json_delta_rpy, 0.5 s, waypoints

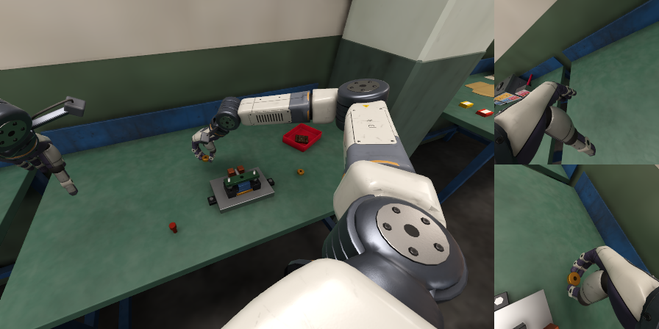R 596 -355 105, 1 -1 -100, 96 28 1, 21, tips 15 29 124, 23 66 125, 7 65 125, -10 41 56, -22 42 51. L 625 -2 252, 0 0 -100, -100 0 0, 96, tips 15 12 123, 21 -106 124, 4 -106 125, -13 -107 122, -28 -104 102. Base. Head -46 43. Camera 108 -60 585, 51 -53 -68, -72 -69 0

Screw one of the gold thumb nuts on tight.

{"right": {"position": {"x": -109.9, "y": 3.7, "z": 31.9}, "rotation": {"roll": 0.6, "pitch": 0.2, "yaw": 12.7}, "grip": 0.07, "thumb": {"thumb_x": 1.1, "thumb_y": 11.2, "thumb_z": -3.3}, "index": {"index_x": -0.9, "index_y": -6.5, "index_z": -1.9}, "middle": {"middle_x": -0.2, "middle_y": -5.5, "middle_z": -2.0}, "ring": {"ring_x": 0.1, "ring_y": 1.9, "ring_z": -0.9}, "little": {"little_x": 0.7, "little_y": -0.8, "little_z": 0.4}}, "left": {"position": {"x": 0.0, "y": 0.2, "z": 0.3}}, "head": {"pan": 0.0, "tilt": -0.1}}
